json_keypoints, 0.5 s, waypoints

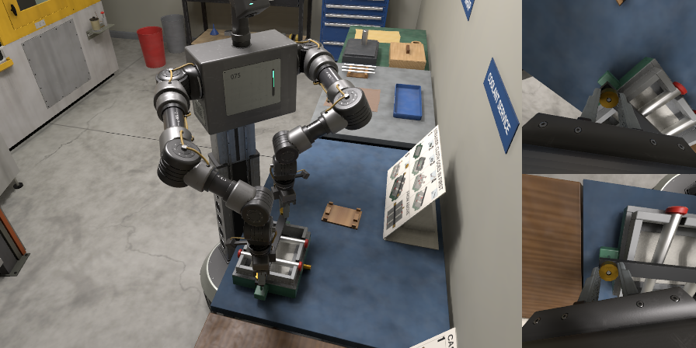R 595 -208 963, 0 1 -100, -92 39 0, 31. L 377 -8 962, 0 0 -100, 98 -17 0, 30. Base. Camera 1289 -518 1954, -71 33 -62, 44 90 -3
{"right": {"points": [594.9, -208.4, 1082.8, 618.6, -217.5, 962.8, 572.0, -197.8, 962.8]}, "left": {"points": [377.2, -8.6, 1082.3, 401.9, -12.8, 962.3, 352.4, -4.1, 962.4]}, "base": [0.0, 0.0, 0.000]}

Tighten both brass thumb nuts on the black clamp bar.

{"right": {"points": [594.7, -209.9, 1082.7, 595.7, -219.0, 962.7, 593.8, -199.0, 962.8]}, "left": {"points": [377.1, -8.6, 1082.4, 380.3, -17.9, 962.4, 374.0, 1.1, 962.4]}}
